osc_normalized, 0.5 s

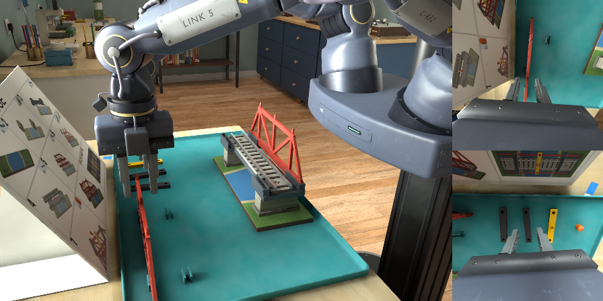R 612 -117 50, 0 0 -100, 10 -99 0, 38. L 642 153 132, 0 0 -100, -100 0 0, 30. Base. Camera 667 700 444, -27 -87 -42, -96 29 1

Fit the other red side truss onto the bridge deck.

[0.000, 0.000, 0.000, 0.000, 0.000, 0.000, 0.31, 0.000, -0.002, -0.112, -0.001, 0.004, 0.000, 0.45, 0.000, 0.000, 0.000]
